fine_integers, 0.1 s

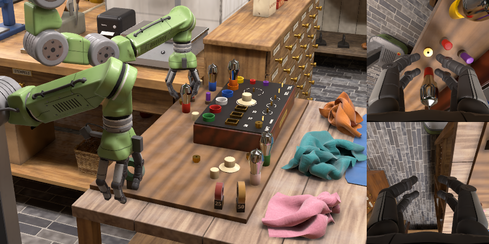R 503 -179 152, 0 0 -100, 0 100 0, 40, tips 18 -28 146, 18 28 146, -18 28 146, -18 -28 146. L 338 569 62, 3 -6 -100, 86 51 0, 31, tips 18 23 146, 18 -24 147, -18 -24 146, -18 24 146. Base. Camera 1036 -1121 821, -34 84 -43, 93 38 0
50279,-17905,15209,-2,-31396,20,3972,1842,-2783,14623,1842,2789,14646,-1842,2819,14635,-1842,-2818,14635,33817,56881,6226,15328,26777,-518,3101,1808,2349,14622,1842,-2352,14650,-1842,-2380,14635,-1842,2357,14646,0,0,0

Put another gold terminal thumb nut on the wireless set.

50255,-17918,15226,-2,-31407,3,4010,1842,-2807,14628,1842,2824,14653,-1842,2847,14652,-1842,-2847,14653,33807,56715,6221,15329,26776,-520,3152,1810,2364,14623,1842,-2388,14659,-1842,-2415,14643,-1842,2393,14655,0,0,-1
